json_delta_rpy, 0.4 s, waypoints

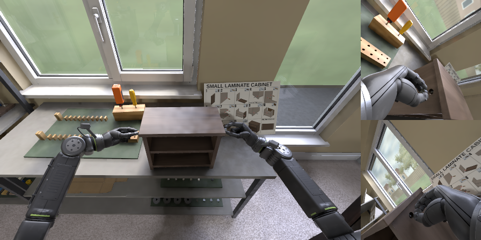R 568 -188 961, 6 100 -2, 97 -6 22, 7, tips 13 30 104, 20 49 105, 6 51 105, -8 35 48, -18 34 44. L 552 184 960, 4 -100 -1, -90 -4 43, 6, tips 12 -30 104, 20 -46 105, 6 -50 106, -9 -36 47, -18 -35 43. Base. Head 0 42. Camera 138 0 1405, 74 0 -67, 0 -100 0

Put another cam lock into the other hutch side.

{"right": {"position": {"x": -0.2, "y": 0.0, "z": 0.2}, "grip": 0.00, "thumb": {"thumb_x": -0.1, "thumb_y": 5.5, "thumb_z": -1.7}, "index": {"index_x": -0.7, "index_y": -2.7, "index_z": -0.9}, "middle": {"middle_x": -0.1, "middle_y": -3.2, "middle_z": -1.2}, "ring": {"ring_x": -0.1, "ring_y": 0.0, "ring_z": 0.0}, "little": {"little_x": 0.3, "little_y": 0.4, "little_z": -0.2}}, "left": {"position": {"x": 10.2, "y": 0.9, "z": 1.2}, "rotation": {"roll": 0.3, "pitch": 0.1, "yaw": 0.5}, "grip": 0.00, "thumb": {"thumb_x": 0.0, "thumb_y": -5.0, "thumb_z": -1.0}, "index": {"index_x": 0.0, "index_y": 1.0, "index_z": 0.0}, "middle": {"middle_x": 0.0, "middle_y": 5.0, "middle_z": -2.0}, "ring": {"ring_x": 0.0, "ring_y": 0.0, "ring_z": 1.0}, "little": {"little_x": 0.0, "little_y": 1.0, "little_z": 1.0}}, "base": {"forward": 0.0, "left": -0.2, "turn_left": 0.0}, "head": {"pan": -0.1, "tilt": 0.0}}
